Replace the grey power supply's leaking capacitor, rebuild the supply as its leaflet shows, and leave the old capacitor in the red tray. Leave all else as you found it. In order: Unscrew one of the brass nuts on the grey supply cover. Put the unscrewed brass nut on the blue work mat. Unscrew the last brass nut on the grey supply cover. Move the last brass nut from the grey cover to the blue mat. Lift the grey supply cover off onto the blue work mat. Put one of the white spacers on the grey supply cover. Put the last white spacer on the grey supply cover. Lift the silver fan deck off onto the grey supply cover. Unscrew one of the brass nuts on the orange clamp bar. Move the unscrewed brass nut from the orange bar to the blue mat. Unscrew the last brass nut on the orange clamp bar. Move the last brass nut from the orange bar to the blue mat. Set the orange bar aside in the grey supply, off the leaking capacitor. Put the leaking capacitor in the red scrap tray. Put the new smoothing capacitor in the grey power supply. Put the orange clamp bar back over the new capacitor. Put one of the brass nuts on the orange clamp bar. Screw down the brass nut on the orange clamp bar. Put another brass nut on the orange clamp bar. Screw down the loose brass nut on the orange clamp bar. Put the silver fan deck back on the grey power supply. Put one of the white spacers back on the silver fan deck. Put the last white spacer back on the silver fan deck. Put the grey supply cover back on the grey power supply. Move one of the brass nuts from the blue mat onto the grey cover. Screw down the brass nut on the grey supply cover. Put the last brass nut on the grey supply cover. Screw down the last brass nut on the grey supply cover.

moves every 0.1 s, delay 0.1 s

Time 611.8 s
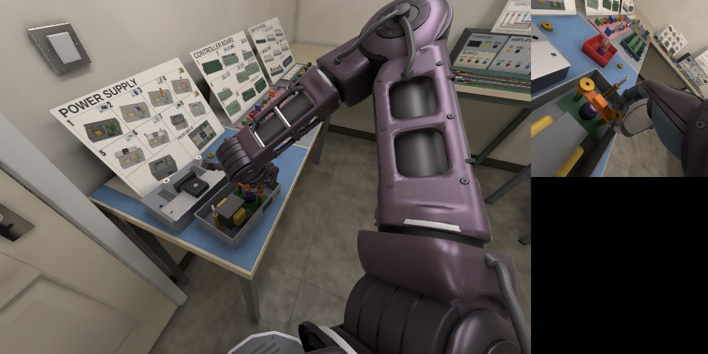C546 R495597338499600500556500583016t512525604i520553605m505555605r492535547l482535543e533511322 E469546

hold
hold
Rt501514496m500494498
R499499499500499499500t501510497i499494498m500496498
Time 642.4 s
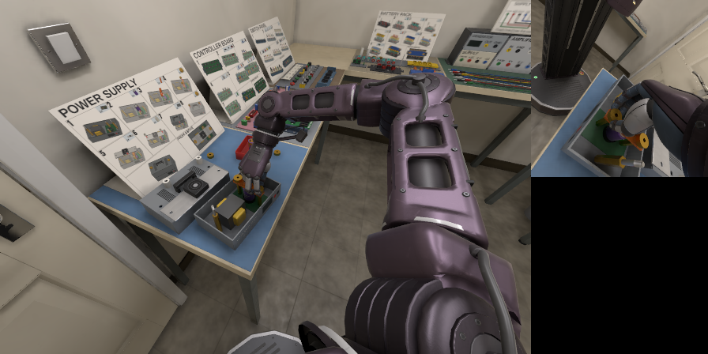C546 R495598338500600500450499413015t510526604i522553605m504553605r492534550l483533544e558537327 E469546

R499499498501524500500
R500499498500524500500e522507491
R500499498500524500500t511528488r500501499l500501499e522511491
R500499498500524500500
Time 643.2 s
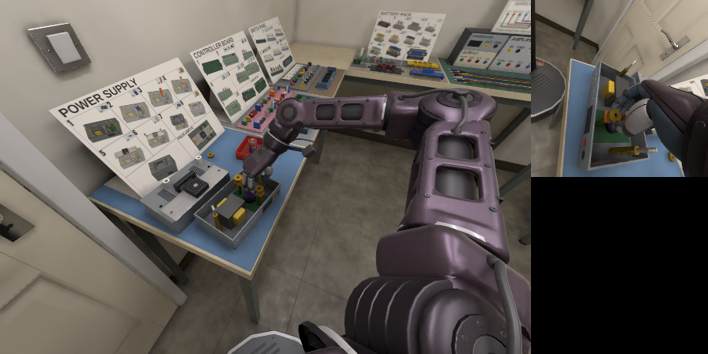C546 R495598339500600500419500441013t507526604i521553605m504551604r491536547l482535543e568540323 E469546

Rt514528487i496483493m500491495
hold
R500499498
hold
hold
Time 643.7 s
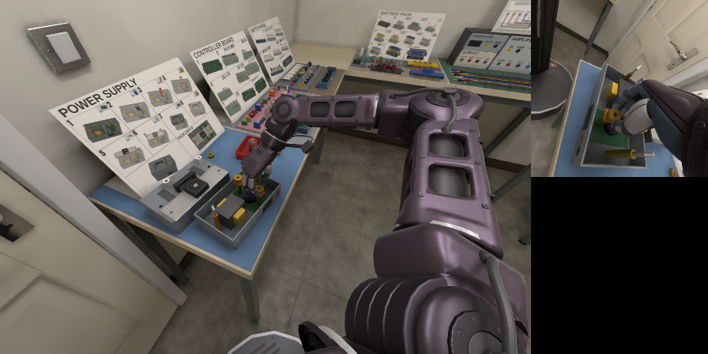C546 R495598339500600500421500438014t509526604i520554605m504551604r491536547l482535543e568540323 E469546

hold
Rt513528487m501494498
hold
Rt511527488m500496498
Rt505513496i499491497m500498499
Rt499500500i500501500m499500500
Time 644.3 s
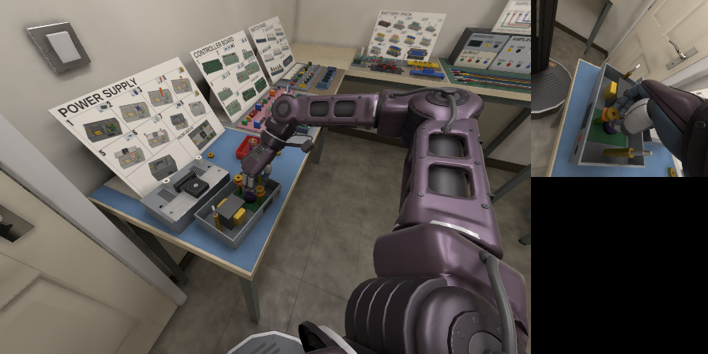C546 R495598339499600500421499439013t512526604i519554605m505548603r491536547l482535543e568540323 E469546

R502500495t500498500i500502500m500502500
Rt500496500i500504500m500504500
R501495496t502488500i500511500m500513501r500499502l500499502
R500488497t503479499i500518500m501526501r500499503l500499503
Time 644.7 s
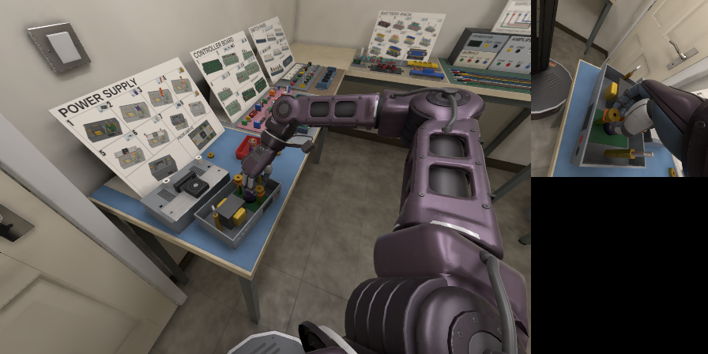C546 R495598338499600500421500439020t510522604i519558606m504552603r492536547l482535543e568540323 E469546

R493486499500498500500i500514500m501525501r500498506l500498505
R482490501500496500500t501491500m501512501l500499503
R466494502500492499500i501501499m500501500r500500503l500500503
R453495503500490499500r500500502l500500501
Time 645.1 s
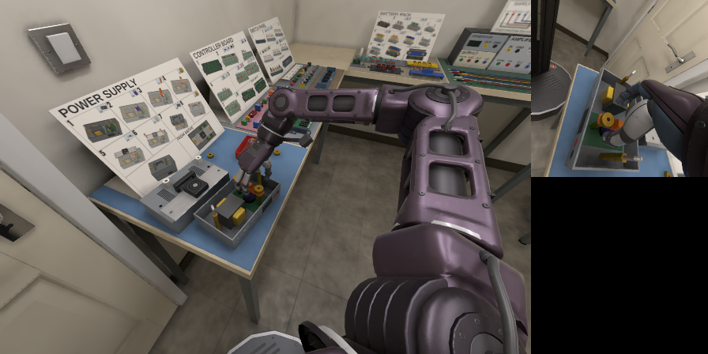C546 R491593339500600500423500436058t512504604i519573606m505576605r492534552l482533547e562538326 E469546

R443495502500488500500m500498500r500500502l501500501e440494518
R440496502501487501500t500501500l501500501e436496514
R442498502501487501500e437501509
R448501502501488500500r500500501l500500501e439506505
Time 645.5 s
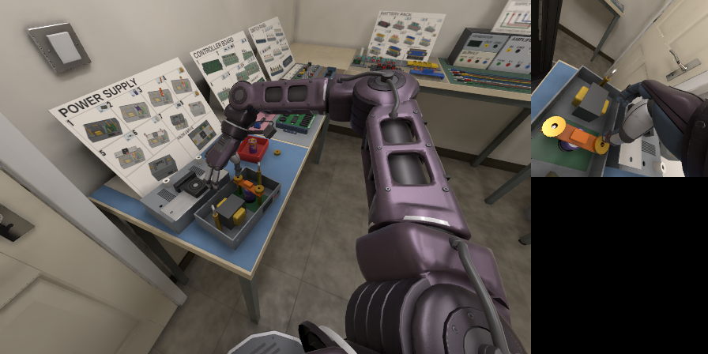C546 R472592340500600500433500425055t512505605i520572605m505573605r492534554l482533548e544537331 E469546

R458503501500491500500e449507501
R471503500500494500500
R484501500500497501500
R494499500
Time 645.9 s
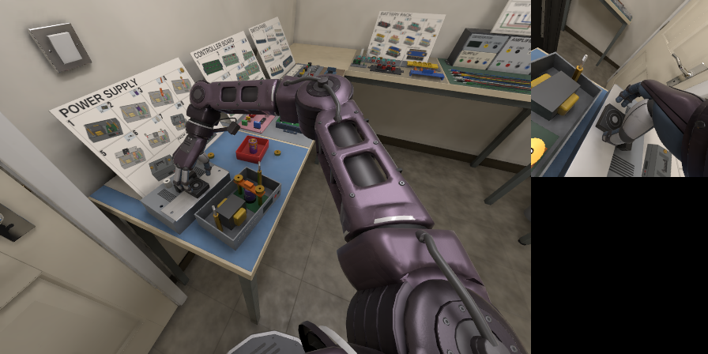C546 R454593340500600499445500417055t512505605i520572605m505573605r492534555l482533549e522540331 E469546

R499500499501500500500
hold
hold
R499499499
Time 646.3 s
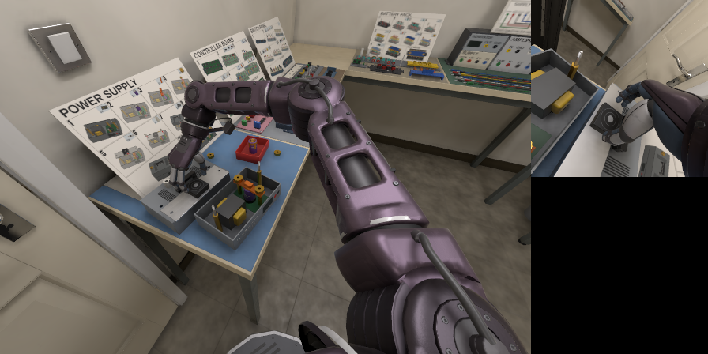C546 R453593340500600500445500417055t512505605i520572605m505573605r492534555l482533549e521540331 E469546

hold
hold
R500500499500499500500
R500506499500498500500
R499512499500497500500
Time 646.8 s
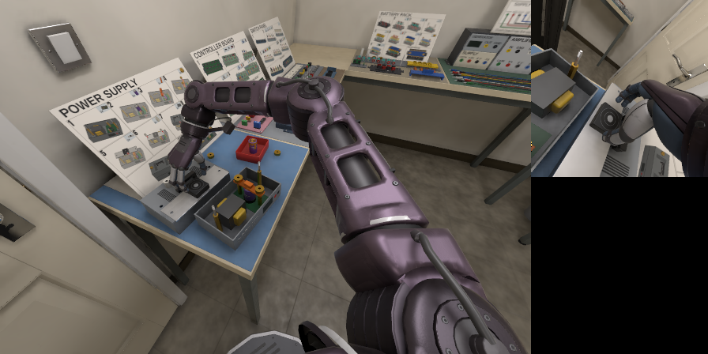C546 R453594341500600500446500416055t512505605i520572605m505573605r492534555l482533549e521540331 E469546

R499515499
R499513499
hold
hold
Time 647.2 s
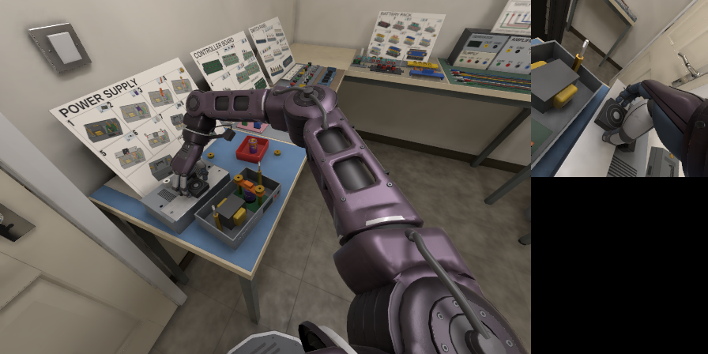C546 R453599341500600500447500415055t512505605i520572605m505573605r492534555l482533549e520544332 E469546

hold
Rt500505500i500494500m500495500l500499501
R499500499
Ri500494500m500495500
Rt500504500i500500501m500495500
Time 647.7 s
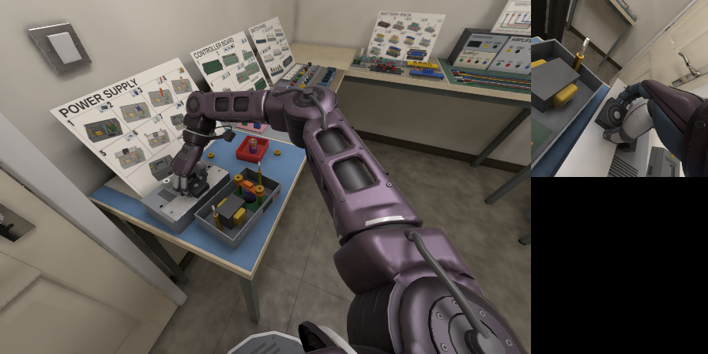C546 R453599341500600500447500415046t512509605i520568605m505568605r492534555l482532550e520544332 E469546

Rt500499500m500495500
Rt500504500i499497500m500499500
Rt501513499i499492499m500495499r500500498l501501498
Rt502523496i499489498m500492498
Rt502524495i499489498m500490497r500500497
Rt502524495i499487498m500488497l501500498
Rr500500498
R500498498t501523495r500500498l500500498
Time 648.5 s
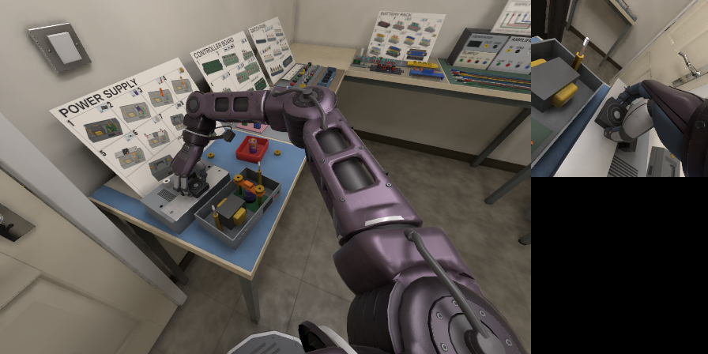C546 R453599341500600500447500415043t513511605i520567605m505567605r492534552l483533547e520544332 E469546

R500491498r500500498l500500498
R501481499
R503470498r500500498l500500498e505482498
R509465497
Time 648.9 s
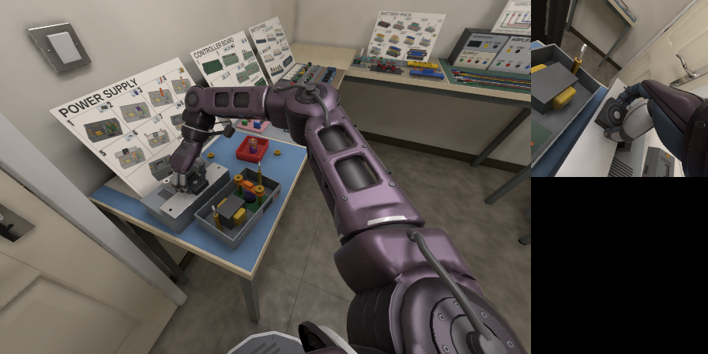C546 R454593341500600500447500415043t512511604i520566605m505567605r492534550l482533545e521540331 E469546

R522468494
R535475492500501500500r500501498l500501499
R545480490500502500500
R548482490e552489494
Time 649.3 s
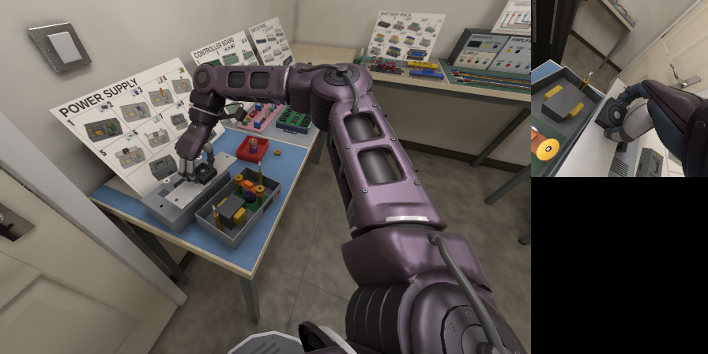C546 R466582338500600500446500416043t512511604i520566605m505567605r492535548l482534544e535534331 E469546

R544488490500501500500e545492493
R538495491e539499493
R527502493r499501499l500501499e527502495
R517506495499501500500
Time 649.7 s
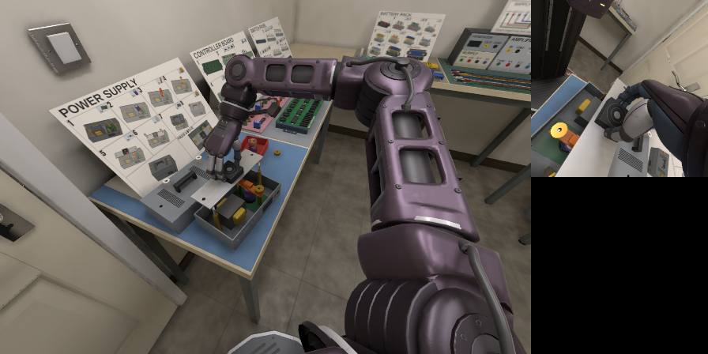C546 R481580336499600500445500416043t512511604i520566605m505567605r492535548l482534543e550533329 E469546

R507505497
hold
R499500499500500499500
hold
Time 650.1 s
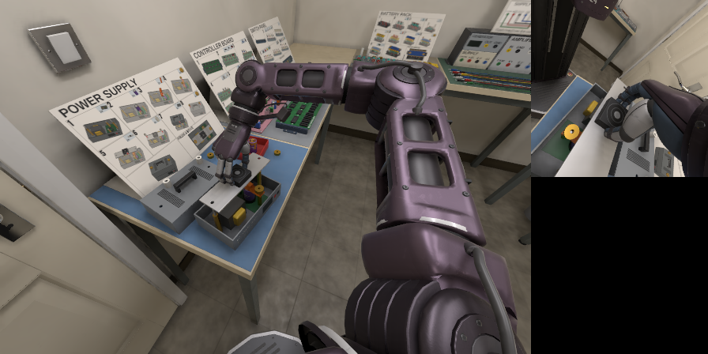C546 R483581335499600500445499417043t512511604i520566605m505567605r491536547l481535543e553533328 E469546

hold
hold
R499503499
R498507499
R498511499
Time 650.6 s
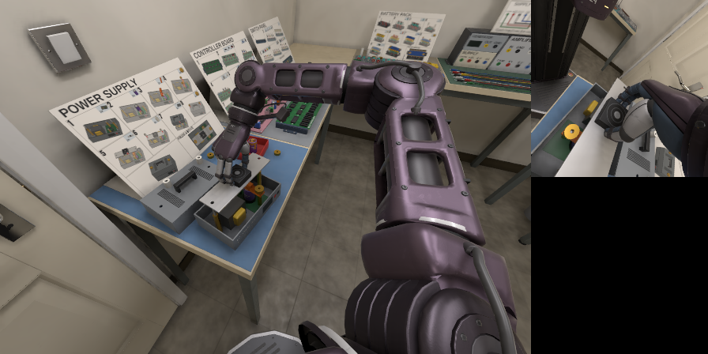C546 R483582335500600500445500417043t512511604i520566605m505567605r491536547l481535543e552534328 E469546

R499513499
R500516499
R500518499
R500515499
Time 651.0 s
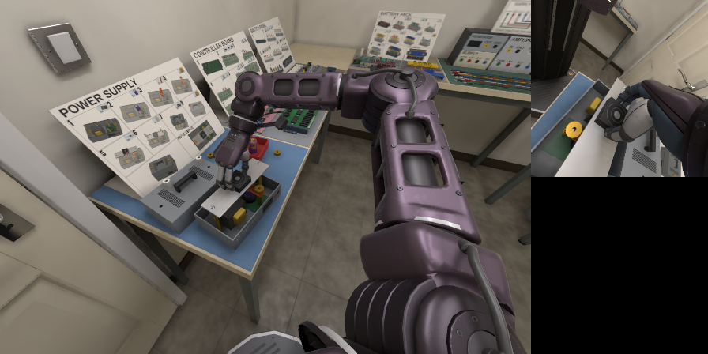C546 R482588336500600500445500417043t512511604i520566605m505567605r491536547l481535543e552537329 E469546

R500510498
R499505499
hold
hold
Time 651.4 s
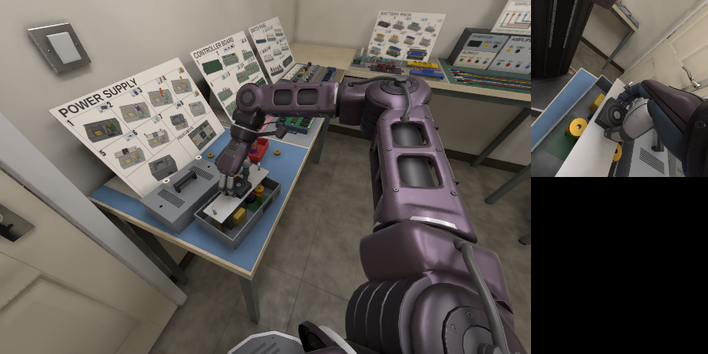C546 R482592336500600499445500417043t512511604i520566605m505567605r491536547l481535543e552538329 E469546

R500500499
hold
Rt501512499i500494500m500494499
Rt501500500i500500501m500499500
Rt500498500i500502500m500502500
Rt500497500i500503500m500503500
R499495499m500503500
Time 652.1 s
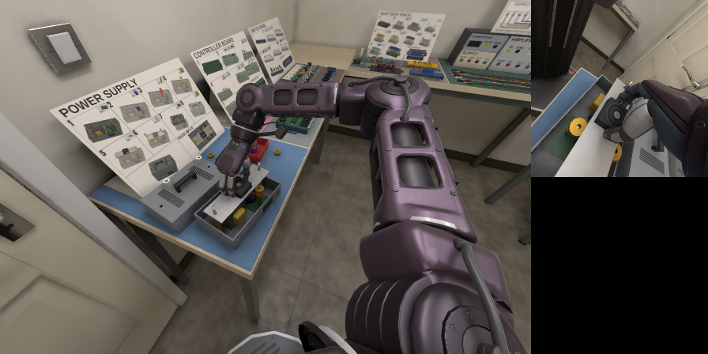C546 R482592336500600500445500417047t512509604i520569606m506569605r491536547l481535543e552538330 E469546

R499486499e501491498
R495481499m500501500r500499502l500500501
R489483500500501500500r500498505l501498504
R476490503500503500500t500501500m500499500r500500504l500499503
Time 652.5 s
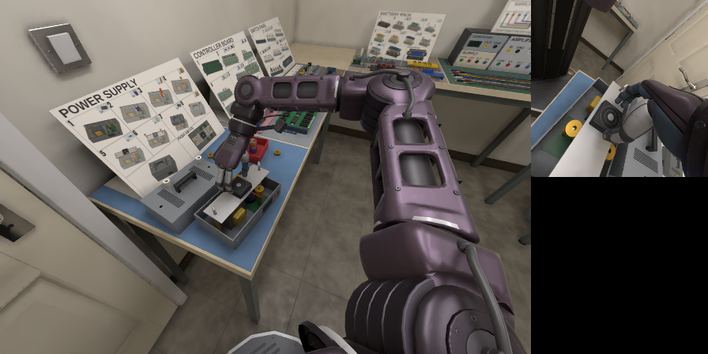C546 R481588336500600500445500417050t512508605i520570606m506570605r491535548l481535543e551536329 E469546

R460497507500505500500r500500503l501498505
R448502508500506500500r500500502l500500503
R442504509501507500500e448501504
R440505510501507500500r500500502l500500501e444502500
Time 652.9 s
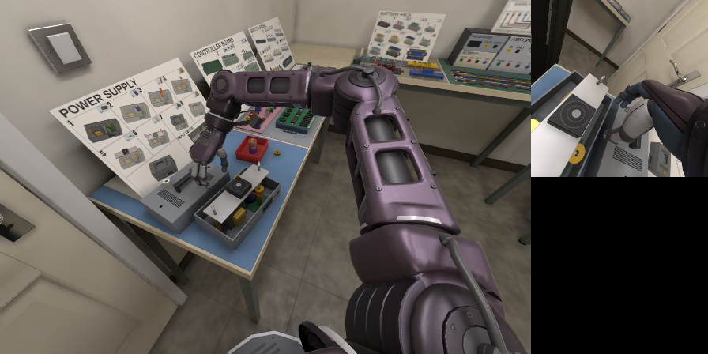C546 R463587339500600499438500421049t512508605i520570606m506570605r491534552l482533548e534536331 E469546

R441507510501508500500l500500501e443506497
R443509509500507501500r500500502
R448512508501507501500
R458512507501505501500
